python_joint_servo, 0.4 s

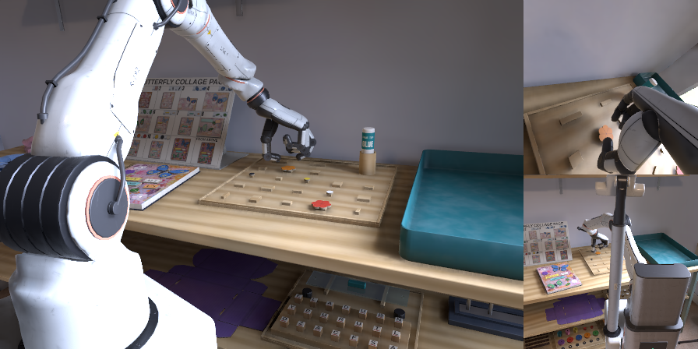R joints -27 39 77 -60 65 72, 744 225 36, 0 0 -100, 76 -64 0, 24, tips 24 35 155, 24 99 157, 9 62 105, -14 57 94, -30 55 85. Torso joints 401. Base. Camera -88 -465 353, 69 66 -31, 68 -73 -4
arm.servo_j([-0.478, 0.674, 1.352, -1.047, 1.142, 1.253])
arm.gripper.move(0.024)
arm.move_thumb(0.024, 0.035, 0.155)
arm.move_index(0.024, 0.099, 0.157)
arm.move_middle(0.009, 0.062, 0.105)
arm.move_ring(-0.014, 0.057, 0.094)
arm.move_little(-0.030, 0.055, 0.085)
torso.move(0.401)
base.move(0.000, 0.000, 0.000)

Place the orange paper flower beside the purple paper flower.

arm.servo_j([-0.478, 0.699, 1.370, -1.057, 1.102, 1.304])
arm.move_thumb(0.023, 0.035, 0.155)
arm.move_index(0.023, 0.098, 0.157)
arm.move_ring(-0.014, 0.057, 0.093)
arm.move_little(-0.031, 0.056, 0.084)
